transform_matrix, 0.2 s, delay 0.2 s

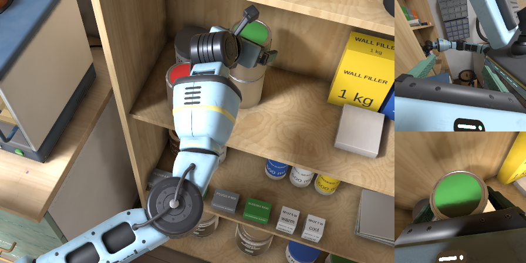R 764 -483 182, 76 -19 -62, -24 -97 0, 110. L 384 107 373, -16 -99 -7, -91 17 -38, 110. Camera 14 -624 992, 51 18 -84, 34 -94 0
right matrix: 0.598 -0.241 0.764 0.764 -0.151 -0.970 -0.189 -0.483 0.787 -0.002 -0.616 0.182; gripper: 0.110
left matrix: -0.389 -0.908 -0.156 0.384 -0.003 0.170 -0.985 0.107 0.921 -0.382 -0.069 0.373; gripper: 0.110

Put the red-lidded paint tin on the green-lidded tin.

right matrix: 0.601 -0.242 0.762 0.758 -0.151 -0.970 -0.189 -0.481 0.785 -0.001 -0.619 0.185
left matrix: -0.388 -0.908 -0.156 0.385 -0.004 0.170 -0.985 0.107 0.921 -0.382 -0.069 0.373
